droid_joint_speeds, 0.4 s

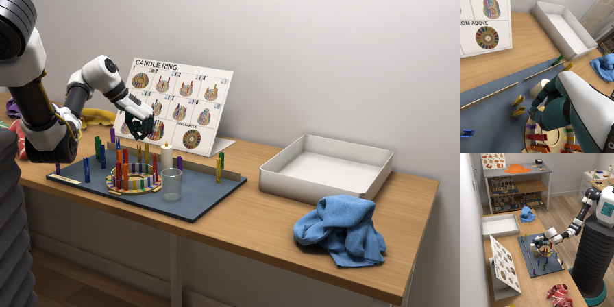R joints 30 1 79 -34 -98 83, 530 -331 120, 13 6 -99, 3 -100 -6, 0, tips 16 40 121, 17 53 122, 7 43 71, -10 40 63, -21 39 57. Torso joints 461. Base. Camera -816 -521 586, 93 -5 -36, -4 -100 3

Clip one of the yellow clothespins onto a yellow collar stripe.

[0.02, -0.01, -0.05, 0.01, 0.04, 0.04, 0.93, -0.003, -0.037, 0.012, -0.007, 0.036, 0.011, 0.000, 0.000, 0.007, 0.000, 0.000, 0.008, -0.002, 0.000, 0.007, 0.000, 0.000, 0.000, 0.000]
